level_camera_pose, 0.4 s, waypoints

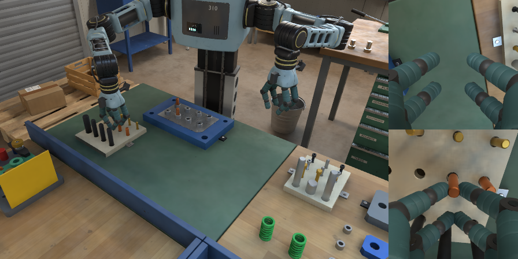R -275 631 935, 0 100 0, 87 0 -50, 7, tips 19 -11 130, 19 12 131, -19 6 131, -19 -5 131. L 262 503 848, 0 100 0, 59 0 -81, 27, tips 18 21 131, 19 -22 131, -19 -21 131, -19 21 131. Base. Camera 1570, 0 57 82, 100 -1 0
R431658484500600500587500450007t500500500i500500500m500500500r500500500 L566626462500600500559500419027t500500500i500500500m500500500r500500500 B500500500

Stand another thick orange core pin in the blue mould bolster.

R442648485500600500585500447000t500508497i500487495m500488494r500513494
